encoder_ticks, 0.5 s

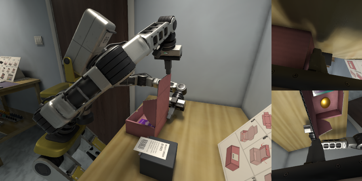R joints 127 7 -89 61 -56 89 -8, 459 59 301, 14 36 -92, -93 36 0, 0. L joints 84 32 -88 63 142 -87 89, 485 82 35, -40 -73 -56, 88 -48 0, 0. Torso joints 240. Base. Camera 381 -592 436, -11 93 -34, 99 12 -1
3498,2123,1039,2737,1416,3065,1958,0,3009,2413,1044,2765,3669,1063,3057,0,240,0,0,2048

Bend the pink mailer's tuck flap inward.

3497,2137,1038,2804,1415,3041,2002,0,3009,2411,1043,2760,3669,1061,3056,0,239,0,0,2048
